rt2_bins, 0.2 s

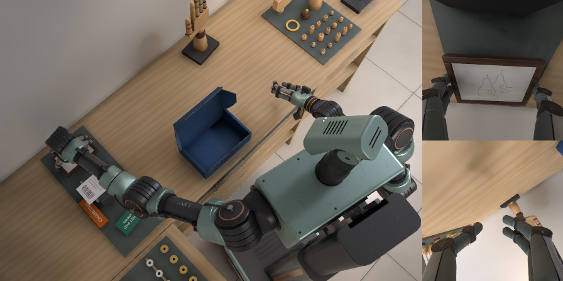R 463 -232 85, 91 13 -41, 9 88 47, 34, tips 0 -26 146, 12 25 147, -12 25 147. L 646 546 49, 24 6 -97, -24 97 0, 126, tips 0 77 144, 12 -76 145, -12 -75 145. Base. Camera -37 376 1402, 32 -19 -93, -53 -85 -1

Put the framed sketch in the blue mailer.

0 128 128 128 128 128 128 186 128 128 128 128 128 128 128 128 128 128 127 156 128 128 128 11 128 128 128 128 128 128 128 128 128 128 128 128
